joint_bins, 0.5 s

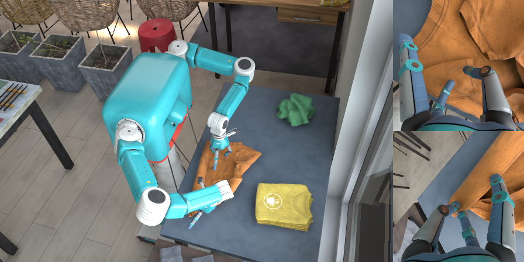R joints 78 70 -98 109 114 -83 47, 299 -320 40, -57 0 -82, 82 0 -57, 0, tips 0 -6 125, 75 0 122, 0 5 128, -85 0 117. L joints 84 18 -85 106 -101 80 103, 314 -18 31, -1 -1 -100, 100 -1 -1, 28, tips 0 21 123, 93 0 111, 0 -21 123, -93 0 111. Torso joints 412. Base. Camera 697 -1001 1369, -30 60 -74, 94 32 -12

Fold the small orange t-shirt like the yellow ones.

128 128 128 128 128 128 128 0 128 128 128 128 128 128 128 128 128 128 128 128 126 127 126 125 125 126 127 57 128 128 128 128 128 128 128 128 128 128 128 128 128 128 128 128
